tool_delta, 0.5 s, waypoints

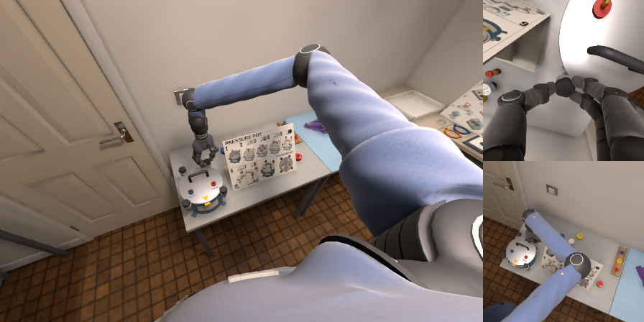R -186 744 616, 0 100 0, -77 0 -64, 23, tips 0 -23 176, 15 23 177, -15 22 178. Base. Head -19 50. Camera 913, 0 77 63, 100 0 0

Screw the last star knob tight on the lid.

R502502500500500613485t500522491i500484495m500482493 B500500500 E500500
